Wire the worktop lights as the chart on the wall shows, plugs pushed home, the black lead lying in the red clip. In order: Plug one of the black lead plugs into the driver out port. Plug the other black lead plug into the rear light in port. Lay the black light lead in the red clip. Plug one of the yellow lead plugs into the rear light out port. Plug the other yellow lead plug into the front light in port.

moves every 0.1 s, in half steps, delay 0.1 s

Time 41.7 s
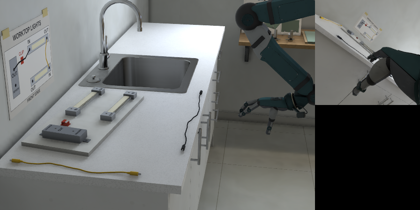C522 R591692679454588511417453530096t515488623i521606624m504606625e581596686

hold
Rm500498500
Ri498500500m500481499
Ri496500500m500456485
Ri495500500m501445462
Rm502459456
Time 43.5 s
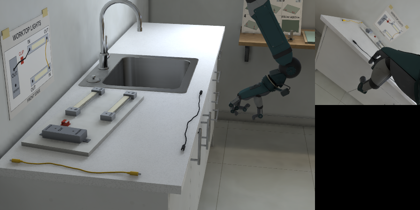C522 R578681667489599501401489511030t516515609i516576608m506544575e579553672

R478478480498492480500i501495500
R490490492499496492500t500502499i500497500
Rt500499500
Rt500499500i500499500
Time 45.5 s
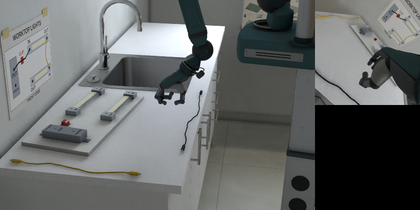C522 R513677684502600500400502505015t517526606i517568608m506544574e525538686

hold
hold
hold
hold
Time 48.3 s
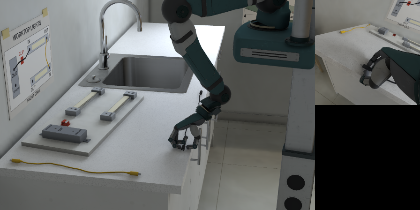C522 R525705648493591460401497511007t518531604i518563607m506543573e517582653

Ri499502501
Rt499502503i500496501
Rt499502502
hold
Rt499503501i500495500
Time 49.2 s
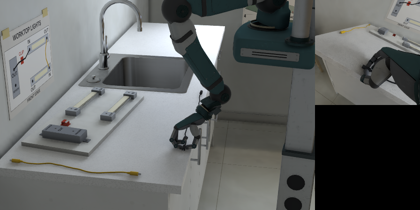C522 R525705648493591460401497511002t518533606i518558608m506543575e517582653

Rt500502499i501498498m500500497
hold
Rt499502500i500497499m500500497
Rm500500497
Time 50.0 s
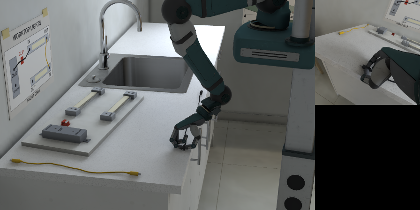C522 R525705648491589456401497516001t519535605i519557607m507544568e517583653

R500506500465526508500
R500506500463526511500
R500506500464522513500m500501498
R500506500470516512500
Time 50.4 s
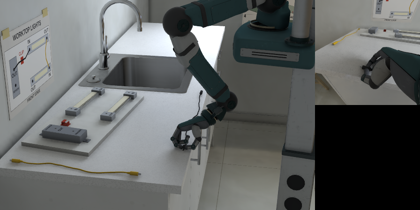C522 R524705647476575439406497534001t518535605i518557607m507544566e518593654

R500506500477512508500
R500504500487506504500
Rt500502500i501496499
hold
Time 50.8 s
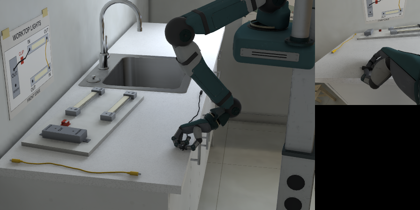C522 R524704646467565431409497541001t518535605i518558607m506545564e520601655

hold
Rt500507497i501492496m500500501
Rt501513494i502487493
Rt501517491i503483490
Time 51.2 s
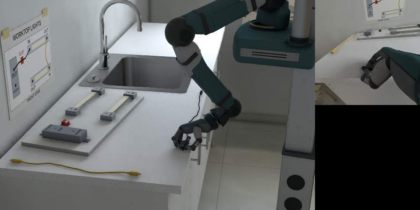C522 R524704646467565431409497541001t518535605i519557607m506544565e520602655

R500500500i503483489m500500499
R494478501500500502500t502518490
R484456501507498503500t502518490i503482489
R450452507522494508500t501514492i502485491m500501498
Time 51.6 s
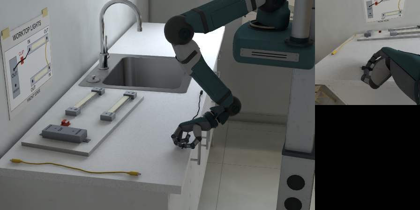C522 R523701647467565432409496541000t518535606i519557608m506544564e519600655

R417462511537490514500t501510495i502489494
R399472514546484516500t501508496i502491495
R395476515550482518500i500491495
R397476516551480515500t501510495i498490494
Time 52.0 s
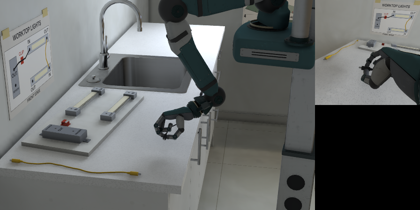C522 R505694650465579449407477528001t518535606i522556609m506545562e515583660

R397478516551480515500t502512494i500489493
R395480517551478515500t502513493i503487492
R393480515553478513500t502515492i503486491
R397480514553478511500t502517490i502484489
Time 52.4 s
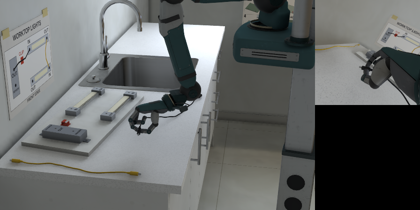C522 R482690654461589477408460501001t518535606i519556608m506545562e513570666

R399480514551476511500t502518489i504483488
R397480516551476511500
R395482517553476511500
R397482514553476511500
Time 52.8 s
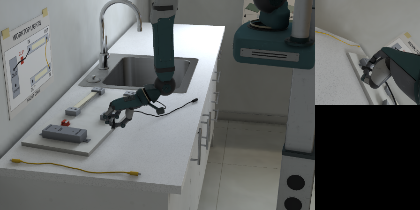C522 R459686658455589505414459469001t518535606i518556608m506545562e514563669

R399480512553476511500
R399480512553476511500
R399484514553476511500
R403488513548478510500
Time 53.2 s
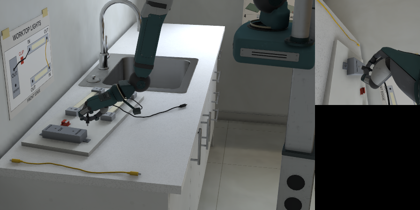C522 R436682662445578529426471439001t518535606i518556608m506545562e513563671

R406492511544480508500
R412498510538482507500
R421506510532486507500
R443520508521492504500
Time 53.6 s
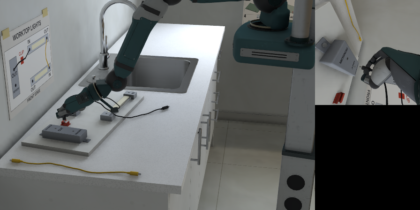C522 R415680665436563543437490423001t518535606i518556608m506545562e512571672

R468530504511496502500
R488524500
hold
Rt501515491i503486491
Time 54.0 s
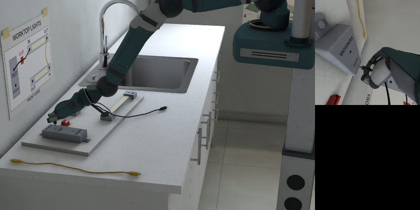C522 R409685666434559546440495420001t518535606i518556608m506545562e512582673

Rt501510494i502490494m500500499
R500502498t501508495i502492495
R501508496502498498500m500500501
R503516493501498496500m500500501
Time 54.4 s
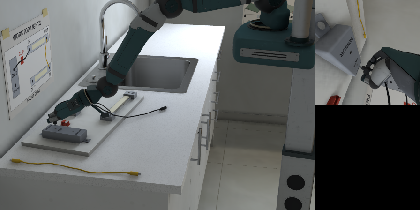C522 R409685666434559546440495420001t518535606i519556608m506545561e512582673

R501518494501498496500
R500516498
R502510500t501510496i501491495
R502508500t501511495i501489494
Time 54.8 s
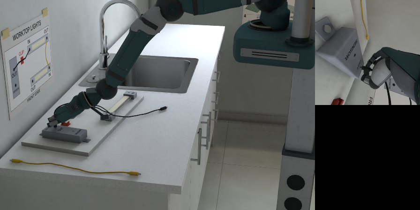C522 R409688665434560546441497420001t517535606i519556608m506545562e512584673

Rt502513494i502487493
Rt503515492i503486491
Rt503517491i503484490
R500506502t503518490i504483489
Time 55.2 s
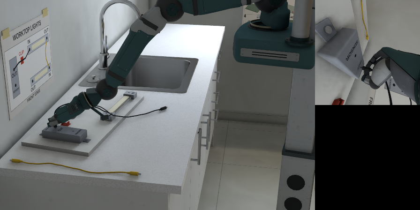C522 R409688665435560546441497420001t517535606i518556608m506545562e512585672

R500512502
R503520504t503518489
R503524504
R502526502500500498500
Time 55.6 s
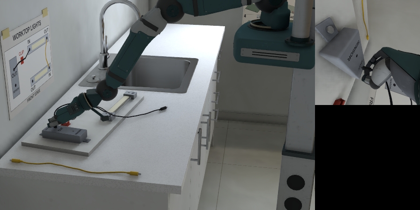C522 R409689665434560546441496420001t516535605i518556608m506545562e512586673

R502530502
R502528502
R502530502
R502534502
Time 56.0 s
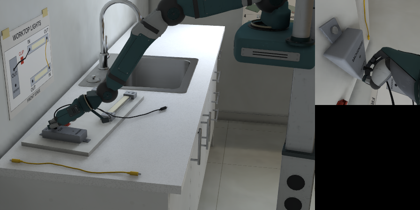C522 R409691665434560546440496420000t514536605i518557608m506545562e512588673

R502532502
hold
hold
R502518502
R502510502
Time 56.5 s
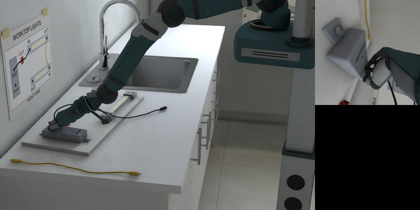C522 R409692665434560546440496420000t513536605i518556608m506545562e513590673

R502500502
R502494502
R502498502
R502502502
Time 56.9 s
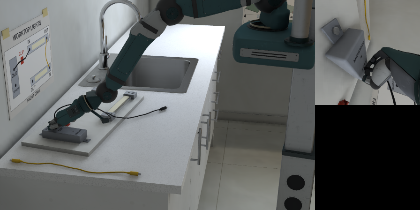C522 R409691665435560546440497420000t515535606i518556608m506545562e512587673

hold
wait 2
Rt502509496i502490495
Rt500499500i500499500
Rt500498500i500502500
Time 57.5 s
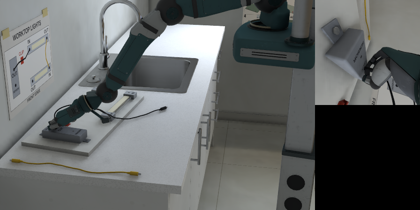C522 R409691665435560546440497420001t515535606i518556609m506545562e512588673

Rt500496500i499504499
Rt500490500i499512499m500499503
Rt501489499i498515498m500498507
Rt502493500i499510499m500498507
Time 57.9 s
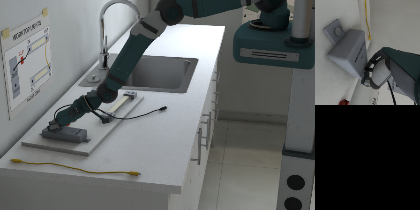C522 R409691665435560546440497420012t514528606i517565608m506545564e512588673

Ri500503500m500499507
Rt501500501m500500505
Rm500500503
Ri500499500m500500503
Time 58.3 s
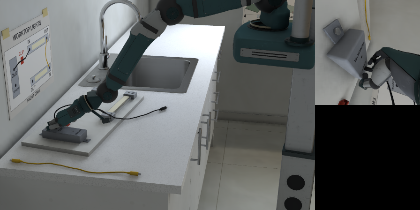C522 R409691665435560546440497420019t516523606i517571608m506543572e512588673

Rm500501503
Rm500501504
R507494495t500501500i500498499m500501502
R523478484500498500500t501505499i501495498m500500499
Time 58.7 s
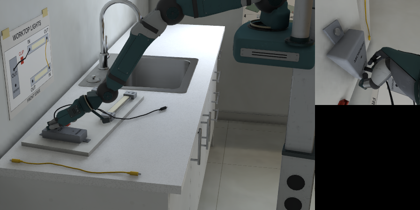C522 R410691665435560546440497420018t516524606i517570608m507543574e512587673

R540458485496498499500t501509498i501491497m500500497
R554444496491504495500t501511497i501491497m500500497
R562444519484512491500t500499500i500500501m500500501
R569454547478520488500t500494502i499506503
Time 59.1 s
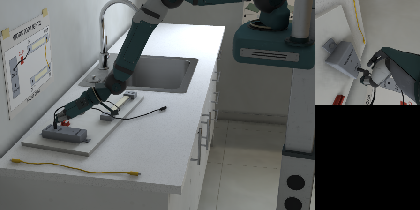C522 R419682663437564544439494421005t517533604i518561605m507544572e512573671

R574470564471528487500
R577488570469532485500m500500501
R578500571471532485500
R578508573471534487500
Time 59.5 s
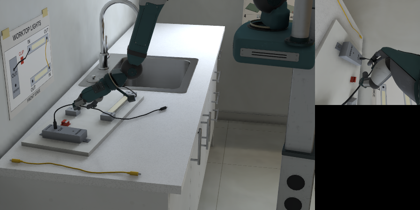C522 R436677675452578540424486437015t517526606i517568608m507543574e514557677

R580512573470536489500
R580512573470536489500
R580510573472538489500
R580512571472540489500
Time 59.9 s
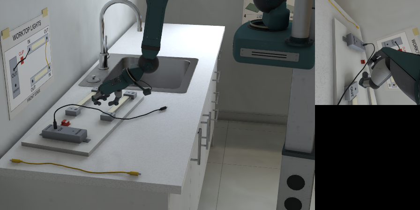C522 R454680689468590531409481463015t517526606i517568608m507543574e515551685

R580512571470542491500
R580512573472544493500
R580512573473544495500
R582512573473546495500
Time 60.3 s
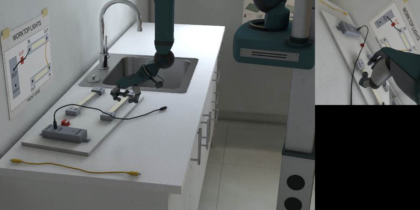C522 R472682704482597518402482497015t517526606i517568608m507543574e517548696

R584512572473548495500
R584514572473550495500
R582516571473550497500
R577522568478548500500
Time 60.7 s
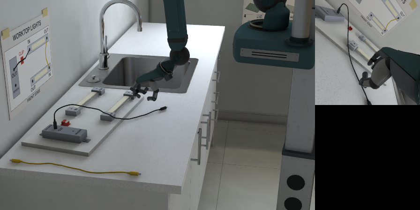C522 R490685717488599502407488536015t517526606i517568608m507543574e520548709

R572530562480544500500
R565536557484540501500
R555538549488532500500
R545538539492524499500
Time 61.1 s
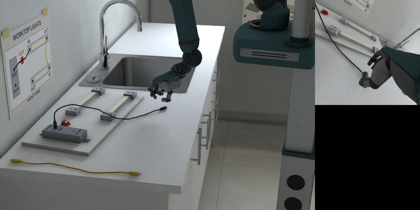C522 R505692729487599491424495565015t517526606i517568608m507543574e524553723

R529528525496516501500
R512514512
R505504505
hold
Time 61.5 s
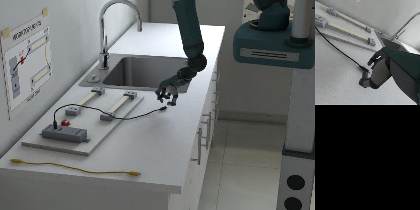C522 R510697733485598490431497572015t517526606i517568608m507543574e526560729

hold
R494512509t500501500i500498500
R487524517500502500500t500505499i501495498m500500498
R488530514t500502499i500498499m499500500
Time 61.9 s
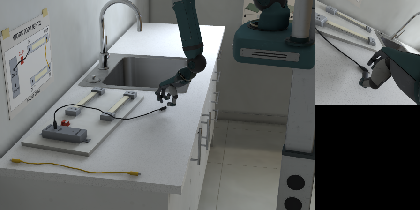C522 R509699735486598490431497572014t517526606i517567608m507543574e527561730

R495528507t500506498i501495498m500500498
R498526502t500499500i500499500m500500501
R500522502t500503499i500496499m500500499
R500514500t500498502i499503502m500500502
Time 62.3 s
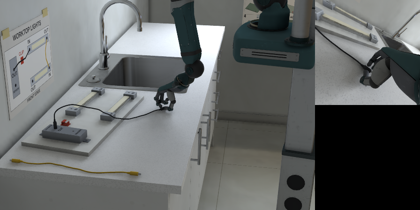C522 R508705736486598490431497572008t517530605i518563606m506543573e526567731

hold
R500504502t500497502
Rt500497502
Rt500503502i501496500
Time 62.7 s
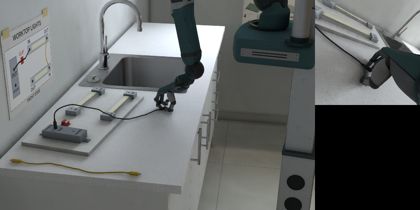C522 R508705736486598490431497573009t518530605i518565607m506543574e526568731

hold
Ri501495500
R498506500t499502501i500495500
R498506500500500500500t499502501i500495500
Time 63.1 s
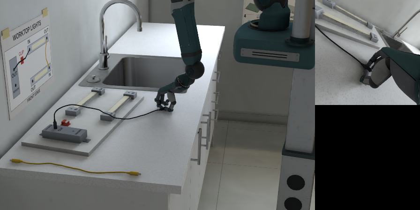C522 R508705736486598490431497573005t518532606i519561608m506543574e526568731

Rt499502501i500495500
Rt500499501i500499500
Rt500501500i501499499m500500499
Rt500502499i501498498m500500497
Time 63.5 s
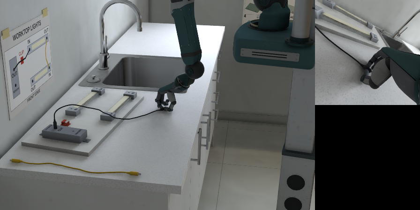C522 R508705736486598490431497573003t518533606i518557608m506543574e526568731

Rt500503500i501497499
R498504500502498500500m500500497
R496504501507490495500m500500497
R496504501512478490500
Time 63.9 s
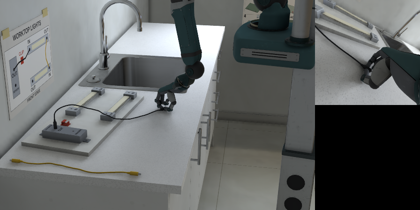C522 R508705736486599491430497571001t519534605i519557607m506543571e526568731

R496504501520468484500i500497499m500500497
R498504500525460481500
R498504500527456483500m500500497
R500504498530454485500
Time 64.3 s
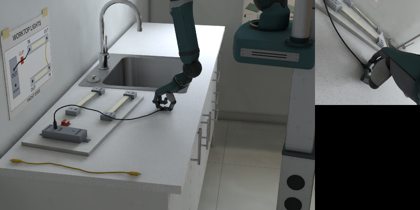C522 R508705737499600504414497551001t519534606i519557607m506543567e525566730

R500504498532454486500
R502504498534456488500t499502499m500501498
R502506498535456492500
R501506496537458493500
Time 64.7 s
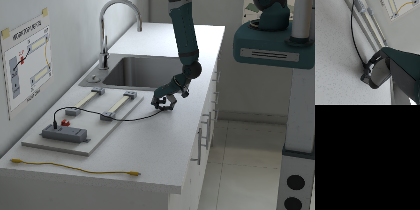C522 R508705738502596529402496520001t519534605i519557607m506544565e524567728

R502506498540460495500
R504506497542462499500
R504506497543466502500
R504506497541470505500
